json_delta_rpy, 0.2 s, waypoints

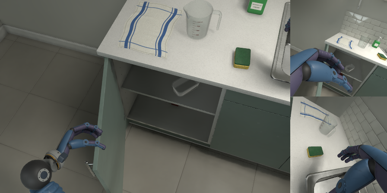R 776 -242 631, 0 0 -100, 100 0 0, 116, tips 15 -27 139, 23 111 142, 6 111 142, -11 111 137. L 782 540 517, -12 -86 -50, -99 14 0, 40, tips 15 -14 144, 23 -69 142, 6 -69 142, -10 -70 137. Camera 307 515 1449, 51 -17 -84, -40 -91 -6

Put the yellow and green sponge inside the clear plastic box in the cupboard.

{"right": {"position": {"x": -0.2, "y": 0.0, "z": 0.4}, "rotation": {"roll": 0.1, "pitch": -0.1, "yaw": 0.0}}, "left": {"position": {"x": -2.9, "y": -42.6, "z": 28.6}, "rotation": {"roll": -0.3, "pitch": -0.4, "yaw": 2.2}, "thumb": {"thumb_x": 0.0, "thumb_y": 1.2, "thumb_z": -0.3}, "index": {"index_x": -0.5, "index_y": 0.6, "index_z": -0.2}, "middle": {"middle_x": 0.0, "middle_y": -0.4, "middle_z": -0.3}, "ring": {"ring_x": 0.0, "ring_y": -0.1, "ring_z": 0.0}}}
